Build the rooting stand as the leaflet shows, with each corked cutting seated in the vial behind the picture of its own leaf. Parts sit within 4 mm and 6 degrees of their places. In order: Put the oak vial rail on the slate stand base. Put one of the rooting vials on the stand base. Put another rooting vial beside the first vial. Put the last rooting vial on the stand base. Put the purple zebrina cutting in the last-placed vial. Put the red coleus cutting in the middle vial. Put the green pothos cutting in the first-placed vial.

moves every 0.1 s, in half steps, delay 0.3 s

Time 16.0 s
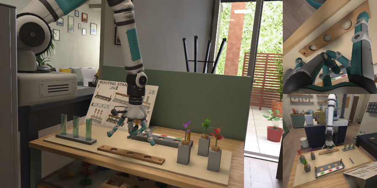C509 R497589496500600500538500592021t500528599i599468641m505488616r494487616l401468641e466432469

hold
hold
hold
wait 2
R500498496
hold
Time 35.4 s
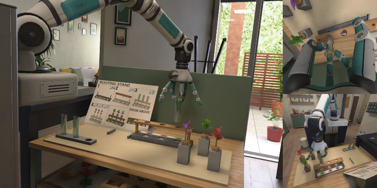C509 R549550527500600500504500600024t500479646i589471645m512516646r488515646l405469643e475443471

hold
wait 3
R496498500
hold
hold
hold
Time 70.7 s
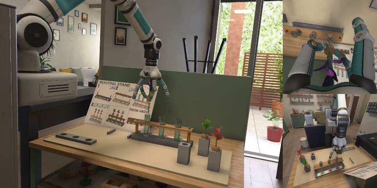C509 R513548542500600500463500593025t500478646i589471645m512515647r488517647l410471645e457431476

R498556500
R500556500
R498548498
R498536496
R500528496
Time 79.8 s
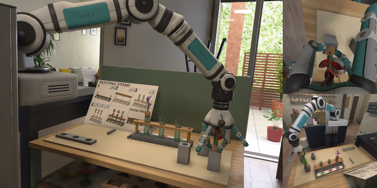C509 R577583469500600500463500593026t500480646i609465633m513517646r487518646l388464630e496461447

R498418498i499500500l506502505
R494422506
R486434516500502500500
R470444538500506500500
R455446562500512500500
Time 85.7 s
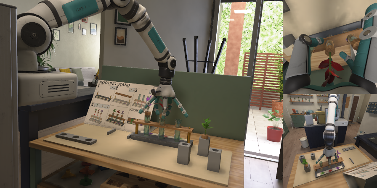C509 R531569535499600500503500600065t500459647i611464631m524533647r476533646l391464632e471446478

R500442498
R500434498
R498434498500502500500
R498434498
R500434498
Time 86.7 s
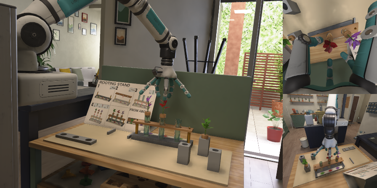C509 R531545535500600500504500600068t500458647i613463629m525534647r475534646l387463629e465434473

R581494443500506500500
R587506439500506500500
R587514439500506500500
R585520441500506498500
R583524443500506498500
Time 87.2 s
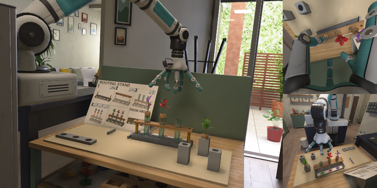C509 R544537526500600500506500600068t500458647i613463629m525534647r475534646l387463629e470435468

R581532443500506498500
R572540449500504498500
R558548457500504498500
R536548472
R514542486
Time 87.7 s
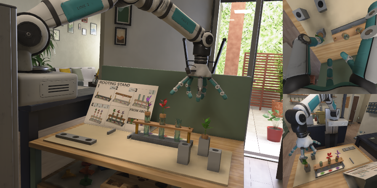C509 R567543511500600501512500599068t500458647i613463629m525534647r475534646l387463629e483447464

R500526498
R496510500
hold
hold
hold
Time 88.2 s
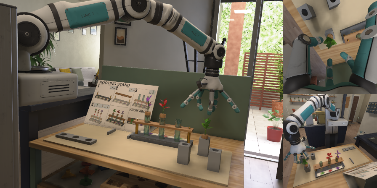C509 R577555505500600500514500599068t500458647i613463629m525534647r475534646l387463629e490458462

hold
hold
R496496500
hold
R496498500
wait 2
R496526498t500502500m499499500r501499500
R496556496498500500500t500505500m497496500r503496500
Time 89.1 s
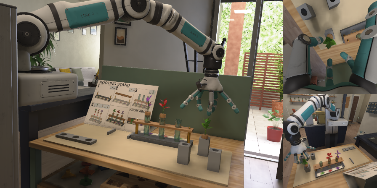C509 R576555505500600500514499599068t500458647i613463629m525534647r475534646l387463629e489458462

R496576496
R498578500t500505500m497496500r503496500
R498576498t500505500m497496500r503496500
R498566498t500505500m497496500r503496500
R496548498t500505500m497496500r503496500
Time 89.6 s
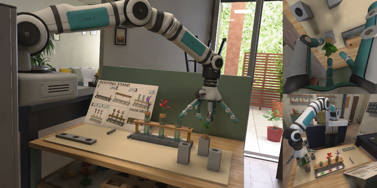C509 R576568505500600499514501599060t500462647i613463629m522531647r477531646l387463629e491464463

R498532500t500505500m497496500r503496500
R498516500t500505500m497496500r503496500
Rt500505500m497496500r503496500
Rt500505500m497496500r503496500
Rt500505500m497496500r503496500
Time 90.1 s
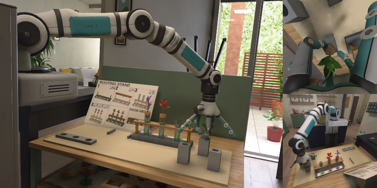C509 R576582505500600499514501599045t500470647i613463629m518525647r482525647l387463629e494474464

Rt500505500m497496500r503496500
Rt500505500m497496500r503496500
Rt500505500m497496500r503496500
Rt500501500m497495500r501500500
Rt500504498i499501501m497496498r503496498l501500501
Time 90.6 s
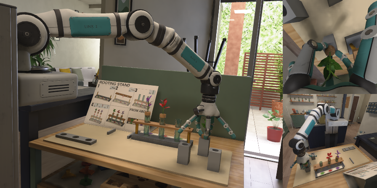C509 R576582505500600500514500599030t500478647i613463629m514520647r486519647l387463629e494474464

Rt500509494i495502504m495493495r505493495l504501503
R498494498t500510494i494502505l506502505
R498470498t500509495i494502505l506502505
R496444498i494502505l506502505
R496424500i494502505l506502505
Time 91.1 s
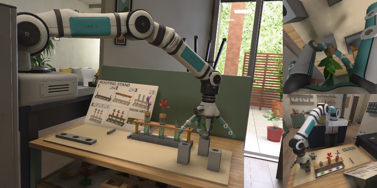C509 R576582505500600500514500599026t500480646i610464631m513517647r487517646l390464631e494474465

R496418500t500509496i494502504m495493496r505493497l506502504
R492422506i494502504l506502504
R482432512i493502504r505493496l506502504
R464434528500498500500t500510495i493502504r505492496l506502504
R446432543i493502504m494493496l507502504
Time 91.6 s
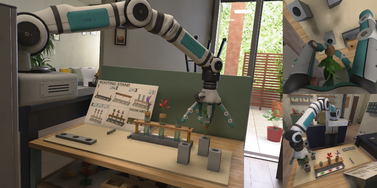C509 R576566505501600500514500599026t500480646i601467638m513517646r487517646l399467638e491465463

R436436551500496500500i494502503l507503504
R431446555t500511494i495502503m494492495l506502503
R429456557500496502500r506492495
R431466555500496502500t500512494r506491495
R444484543500496500500m494491495
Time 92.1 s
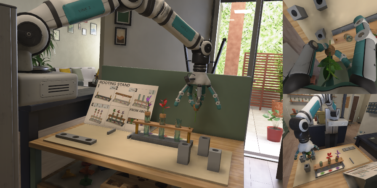C509 R564549515501600500511500599026t500480646i591470644m513517646r487517646l409470644e483450466

R458502532
R478518518
R492526506500500502500
R498518500
R498504498
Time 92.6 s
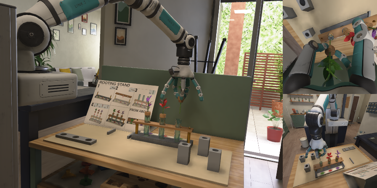C509 R549545527501600500509500600025t500481646i589471645m513517646r487517646l411471645e474441470

hold
hold
hold
hold
R500500498
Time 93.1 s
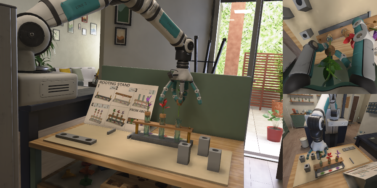C509 R549548527500600500509500600025t500481646i589471645m513517646r487517646l411471645e475443471

hold
R500498496
hold
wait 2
R500520500
R500544500
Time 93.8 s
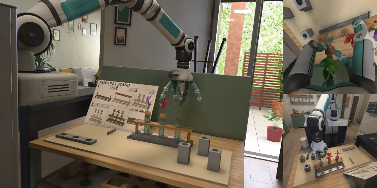C509 R549549527500600500509500600025t500481646i589471645m513517646r487517646l411471645e475443471

R498558500498500498500
R498554500
R498546498
R500536496
R498526496
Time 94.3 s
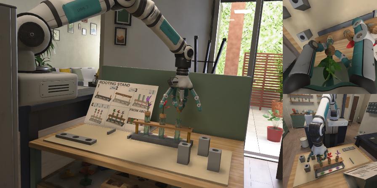C509 R549558528501600499509501600025t500481646i589471645m513517646r487517646l411471645e477447473

R498522498
R498520500
R498518498
R498508498
hold
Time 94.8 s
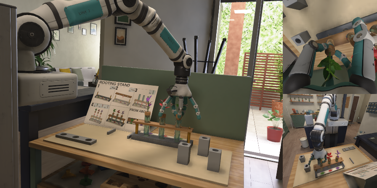C509 R549567527501600499509501600025t500481646i589471645m513517646r487517646l411471645e479452475

R498500498
hold
Rt500509495m495494496r505493496
Rt500503499m498498499r502498499
Rt500499500m500501500r500501500
hold
Rt500499500m501501500r499501500
hold
Rt500497500m502502500r498502500
Rt500492500i508497496m504505500r496505500l492498496
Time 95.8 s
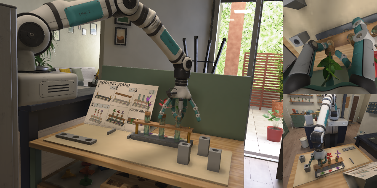C509 R549569527501600499509501600028t500479646i589471645m513519646r487518647l411471645e479453475

Rt500489500i513496492m506508500r495508500l487496492
Rt500489500i518494488m507509500r494509500l487496492
Rt500489500i513496491m507510500r493510500l487496491
Rt500490500i510497492m506508500r494508500l491497493
Ri506498495l492497494
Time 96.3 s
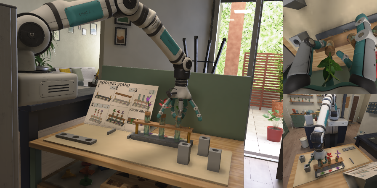C509 R549569527501600499509501600045t500469647i598468640m518525646r482525646l402468640e479453475

Rt500497500i504498496l494498496
R500494498i503499498l496499497
R500474498
R498450498
R498436498
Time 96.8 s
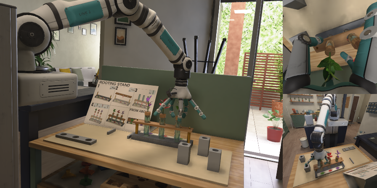C509 R549569527501600499509501600068t500458647i611464630m525534646r475534647l388463630e479453475

R498434498
R498432498
R498432500
R498434500
R496434498
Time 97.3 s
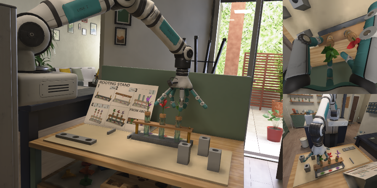C509 R549555527501600499509501600068t500458647i613463629m525534646r475534647l387464629e477447473

R486438488
R472444476
R450454460
R431466443
R419478435
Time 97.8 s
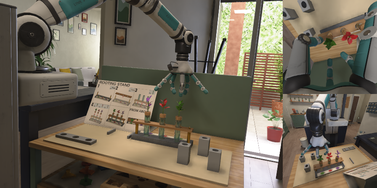C509 R548538526501600499509501600068t500458647i613463629m525534646r475534647l387464629e472439470

R417486433
R423492437500500502500
R431496443
R446498458
R462498472
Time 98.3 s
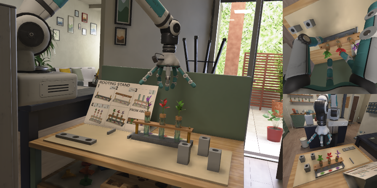C509 R528532511502600499509501600068t500458647i613463629m525534646r475534647l387464629e458420459

R482500484
R494500494
hold
R500498498
hold
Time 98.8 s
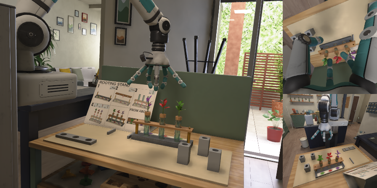C509 R518532502501600499509501600068t500458647i613463629m525534646r475534647l387464629e449413452

hold
hold
hold
hold
hold
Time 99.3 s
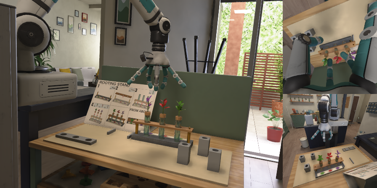C509 R518532502501600499509501600068t500458647i613463629m525534646r475534647l387464629e449413452

hold
hold
hold
hold
hold
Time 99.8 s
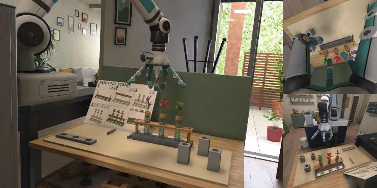C509 R518532503501600499509501600068t500458647i613463629m525534646r475534647l387464629e449413452

done
